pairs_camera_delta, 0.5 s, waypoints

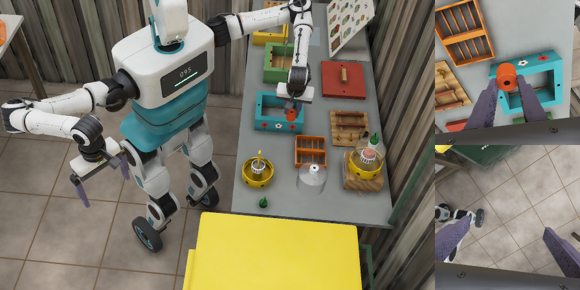R -323 126 1391, 0 63 78, -73 53 -43, 128. L 288 -131 1857, 6 39 92, -98 -16 14, 33. Base. Camera 1549, -1 -63 -78

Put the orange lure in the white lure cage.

R: position x=+0 y=+0 z=+0 rotation rx=+0.1 ry=+0.1 rz=+0.0 | L: position x=-122 y=+108 z=-121 rotation rx=-0.1 ry=+0.0 rz=+0.0 grip=-6 | base forward=+0 left=+0 turn_left=+0.0
